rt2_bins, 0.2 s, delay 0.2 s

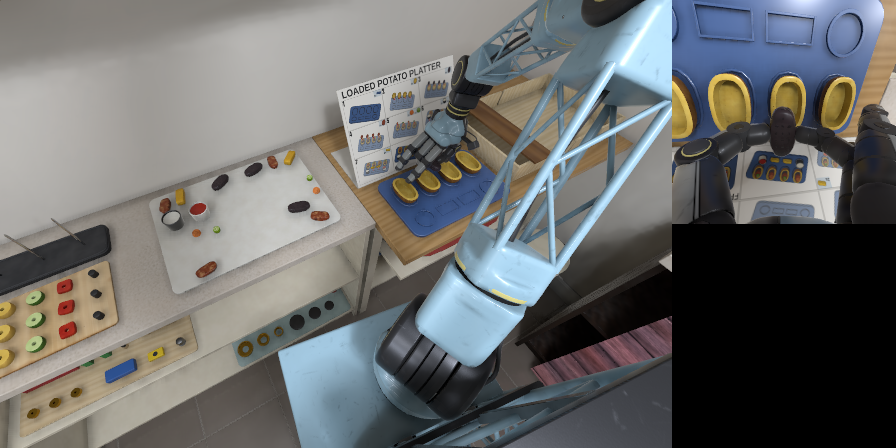R 562 -343 81, -2 15 -99, -14 98 15, 27, tips 0 -28 157, 30 108 170, 0 22 160, -30 101 173. Camera 8 178 761, 54 -20 -82, -35 -94 0

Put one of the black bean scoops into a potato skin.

0 129 91 127 128 128 129 234 128 128 128 128 128 128 128 128 128 128 128 128
